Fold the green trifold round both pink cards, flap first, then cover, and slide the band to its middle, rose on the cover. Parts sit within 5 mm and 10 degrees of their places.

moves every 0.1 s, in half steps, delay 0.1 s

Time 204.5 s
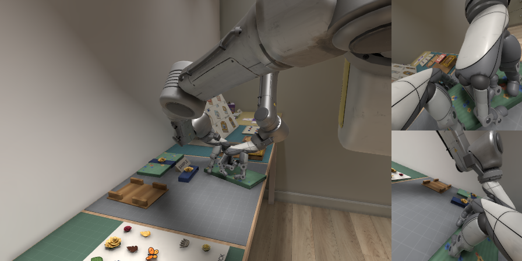C515 R528599458475595482410483539011t517531622i518571624m507547580r489544571e578483501 L522600483500600500429501429104t508513632i525389635m507389635r489389632e495513390

R503512497
hold
Lt500502499i500496498m500497498r500498499
Lt500501500
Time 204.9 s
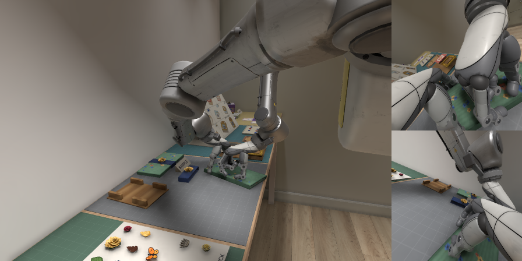C515 R528599458475595482410483539012t516531622i518571624m507547580r489544571e578483501 L522600483501600501429501429104t508513631i525389635m507387635r489387631e495513390

R503512497 L501500498m500497499r500498499
Lt500501499i500490495m500497498r500497499
R504512499 L501500498i500489494m500498499r500497499
Li500491496r500497499
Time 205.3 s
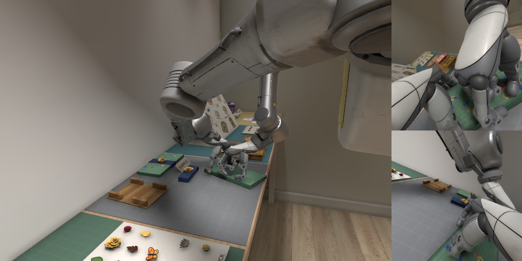C515 R528599458475595482410483539012t516531622i518571624m507547580r489544571e579483501 L522600483501600501429501429104t508515631i525388635m507384634r489385630e496513390

R503512497 Li500495498
hold
L500498498t500501499i501496497m500498499r500498499
L500500498t500502499r500498498
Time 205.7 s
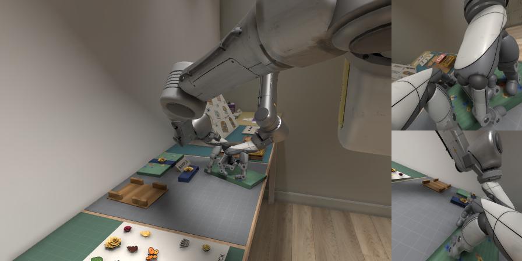C515 R528600458475595482410483539013t516530622i518571624m507547580r489544571e579483501 L522600483501600501429501429104t508516630i525380632m507382633r489381629e496513390

L501500498i500498498m500498499
Rt498492503
hold
hold
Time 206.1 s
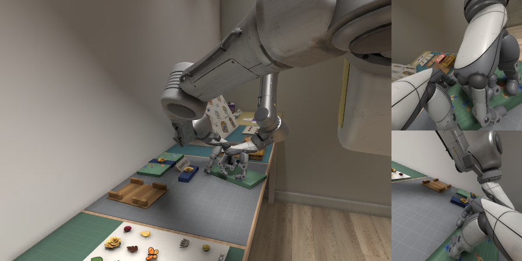C515 R528600458475595482409483539013t516530622i518571624m507547580r489544571e579483501 L522600483501600501429501429104t508517629i525382632m507380631r489380627e496514390

hold
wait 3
R503510495t498493503
hold
hold
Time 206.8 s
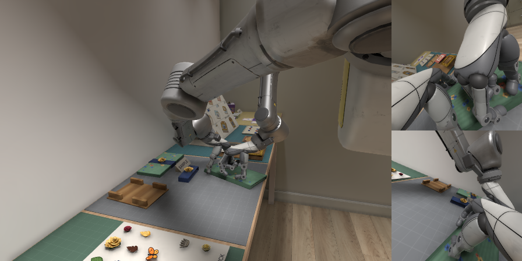C515 R528600458475595482409483539013t516530622i518571624m507547580r489544571e579483501 L522600483501600501429501429104t508517629i525382632m507380631r489380627e496514390

hold
hold
hold
Rt499493503
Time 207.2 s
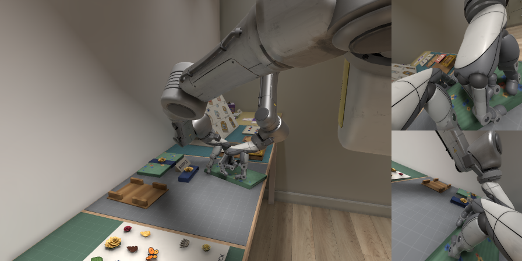C515 R528600458475595482409483539013t516530622i518571624m507547580r489544571e579483501 L522600483500600501429501429104t508517629i525382632m507380631r489380627e496514390

hold
R501508494t499494503
R501506494
hold
R498504492t499494502e491506498
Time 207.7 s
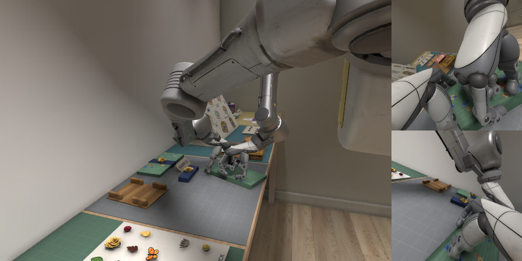C515 R528600458475595482409483539013t516530623i518571624m507547580r489544571e579483501 L522600483501600501429501429104t508517629i525382632m507380631r489380627e496514390

hold
R498504492t499495502
R500504492 L499502494500502500500
R498502492t499497502 L496502493
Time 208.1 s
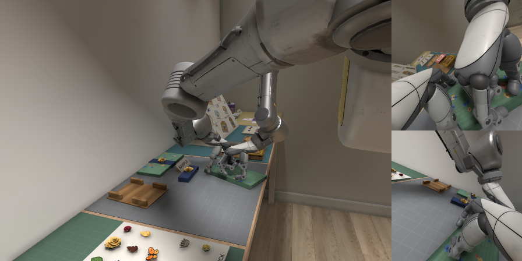C515 R528599458475595482410483539014t516529623i518571624m507547580r489544571e578483501 L522600483501600501429501429104t508517629i525382632m507380631r489380627e496514390

Rt499497501 L496502493
R499502494 L496500493t500498502i500501500m500503502r500502502
Rt500498501 L499498494
L499496496t500497501i500502500m500503501
